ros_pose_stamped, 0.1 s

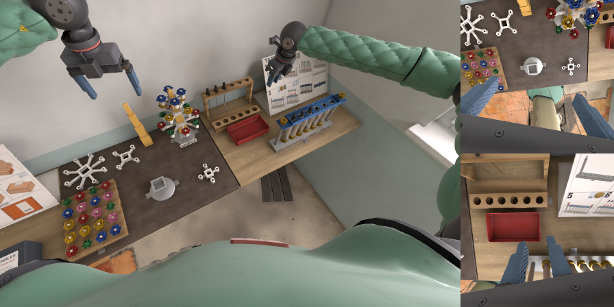R 808 -270 282, 17 12 -98, 55 -83 0, 28. L 588 251 471, 0 0 -100, 0 -100 0, 110. Base. Camera 133 -9 841, 52 -6 -85, -12 -99 0
right_pose: {position: {x: 0.8082, y: -0.2696, z: 0.2824}, orientation: {x: -0.953, y: -0.286, z: -0.100, w: 0.031}}
right_gripper: {position: 0.0284}
left_pose: {position: {x: 0.5877, y: 0.2513, z: 0.4712}, orientation: {x: 1.000, y: 0.000, z: -0.001, w: 0.000}}
left_gripper: {position: 0.1100}
base: {forward: 0.0000, left: 0.0000, turn_left: 0.000}

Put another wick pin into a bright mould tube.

right_pose: {position: {x: 0.8375, y: -0.2235, z: 0.2797}, orientation: {x: -0.974, y: -0.198, z: -0.106, w: 0.020}}
left_pose: {position: {x: 0.5880, y: 0.2520, z: 0.4709}, orientation: {x: 1.000, y: 0.000, z: -0.001, w: 0.001}}
